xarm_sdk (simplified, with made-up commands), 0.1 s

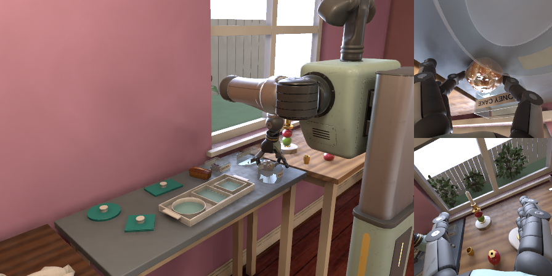R 317 -521 274, 100 -3 -7, -5 -95 -30, 126, tips 0 -75 145, 23 74 147, 0 74 147, -23 74 147. L 487 -159 24, 25 -16 -96, 51 86 -1, 61, tips 0 42 145, 23 -87 140, 0 -36 146, -23 -88 140. Base. Camera -482 1011 631, 74 -61 -30, -64 -77 -1
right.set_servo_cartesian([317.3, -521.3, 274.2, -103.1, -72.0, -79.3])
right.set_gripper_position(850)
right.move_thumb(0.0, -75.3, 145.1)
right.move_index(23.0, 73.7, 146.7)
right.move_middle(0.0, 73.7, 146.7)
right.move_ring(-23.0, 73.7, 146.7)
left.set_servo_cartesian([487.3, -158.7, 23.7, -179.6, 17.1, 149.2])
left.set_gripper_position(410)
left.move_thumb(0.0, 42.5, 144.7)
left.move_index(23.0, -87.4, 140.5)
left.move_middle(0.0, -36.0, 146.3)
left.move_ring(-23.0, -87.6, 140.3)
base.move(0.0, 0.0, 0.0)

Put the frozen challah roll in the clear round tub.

right.set_servo_cartesian([317.3, -521.3, 274.1, -103.2, -72.1, -79.2])
right.move_index(23.0, 73.6, 146.8)
right.move_middle(0.0, 73.6, 146.8)
right.move_ring(-23.0, 73.6, 146.8)
left.set_servo_cartesian([487.4, -158.5, 27.7, -179.7, 17.0, 149.3])
left.set_gripper_position(305)
left.move_thumb(0.0, 33.6, 143.9)
left.move_index(23.0, -82.0, 143.3)
left.move_middle(0.0, -23.9, 144.2)
left.move_ring(-23.0, -82.2, 143.2)
base.move(0.0, 0.2, 0.0)
